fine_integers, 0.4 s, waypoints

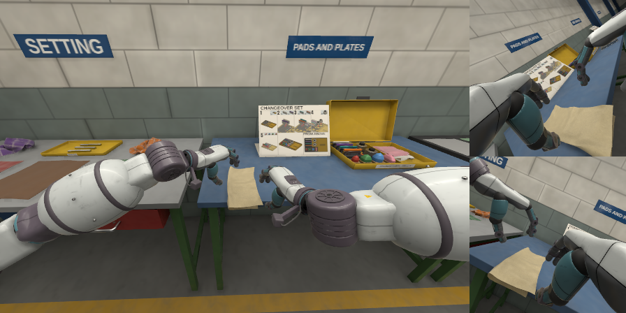R 680 -111 929, 51 22 -83, 84 8 54, 68, tips 21 14 153, 30 102 155, 5 102 155. L 763 31 955, 41 -29 -86, -63 60 -50, 72, tips 21 -12 153, 30 -104 155, 5 -104 154. Base. Camera 258 0 1299, 88 0 -48, 0 -100 0
68034,-11101,92853,18196,21097,7554,6804,2146,1374,15342,2969,10231,15482,534,10206,15457,76254,3056,95453,-11230,25632,-6479,7155,2107,-1188,15334,2994,-10395,15461,540,-10371,15426,0,0,0

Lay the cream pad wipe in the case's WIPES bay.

67243,-10690,91248,13495,21447,9470,6800,2159,1350,15341,2965,10173,15480,538,10181,15455,69668,6122,93057,-12643,22041,-9659,7197,2114,-1219,15331,2990,-10448,15460,544,-10332,15426,-1,-16,1
